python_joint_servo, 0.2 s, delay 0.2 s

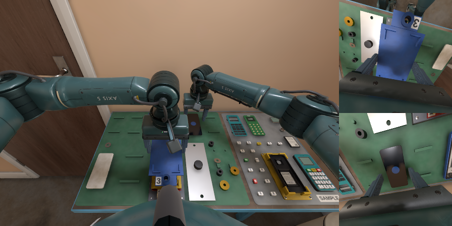R joints 76 18 -82 63 -103 87 -136, 569 -111 45, 0 1 -100, 0 100 1, 69. L joints 86 19 -87 111 -93 92 -88, 359 9 127, 0 0 -100, 0 100 0, 91. Torso joints 373. Base. Head 0 43. Camera 112 0 503, 73 0 -68, 0 -100 0
right.servo_j([1.325, 0.322, -1.435, 1.106, -1.797, 1.512, -2.371])
right.gripper.move(0.069)
left.servo_j([1.493, 0.330, -1.524, 1.936, -1.632, 1.613, -1.537])
left.gripper.move(0.091)
torso.move(0.373)
base.move(0.000, 0.000, 0.000)
head.move(-0.001, 0.751)

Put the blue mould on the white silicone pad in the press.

left.servo_j([1.461, 0.330, -1.555, 1.932, -1.675, 1.584, -1.547])
left.gripper.move(0.082)
